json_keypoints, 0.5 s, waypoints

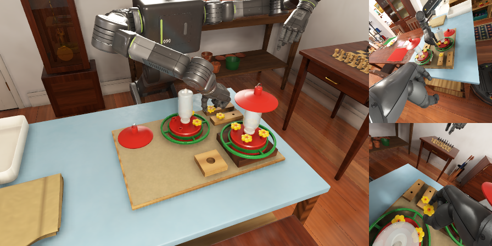R 507 -43 911, -26 -2 -96, -7 100 0, 17, tips 16 25 124, 15 69 125, 6 45 63, -10 43 56, -22 42 51. L 418 326 1052, -15 -9 -98, -51 86 0, 26, tips 15 -18 124, 15 -76 126, 6 -44 74, -10 -40 66, -21 -39 59. Base. Camera 1129 -451 1405, -71 35 -61, 43 90 1
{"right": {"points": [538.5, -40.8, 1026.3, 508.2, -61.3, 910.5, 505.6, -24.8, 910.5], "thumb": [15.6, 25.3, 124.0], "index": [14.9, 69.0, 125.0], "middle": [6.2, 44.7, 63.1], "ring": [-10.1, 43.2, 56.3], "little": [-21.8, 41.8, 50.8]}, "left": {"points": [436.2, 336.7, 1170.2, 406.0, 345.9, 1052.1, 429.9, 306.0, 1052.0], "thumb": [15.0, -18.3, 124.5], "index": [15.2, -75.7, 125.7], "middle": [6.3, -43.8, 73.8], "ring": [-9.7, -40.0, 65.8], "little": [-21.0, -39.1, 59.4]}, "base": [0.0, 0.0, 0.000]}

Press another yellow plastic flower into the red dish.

{"right": {"points": [585.2, -137.4, 1030.5, 552.4, -138.3, 914.5, 558.9, -117.7, 914.5], "thumb": [16.3, 34.9, 121.9], "index": [16.1, 59.5, 123.0], "middle": [6.2, 43.4, 64.7], "ring": [-10.4, 42.6, 56.1], "little": [-21.3, 41.4, 50.8]}, "left": {"points": [435.9, 337.7, 1170.7, 405.6, 347.0, 1052.6, 429.7, 306.8, 1052.5], "thumb": [15.1, -18.3, 124.5], "index": [15.3, -75.4, 125.6], "middle": [6.3, -43.8, 74.0], "ring": [-9.8, -39.5, 65.0], "little": [-20.8, -39.0, 59.5]}, "base": [0.0, -0.3, 0.000]}
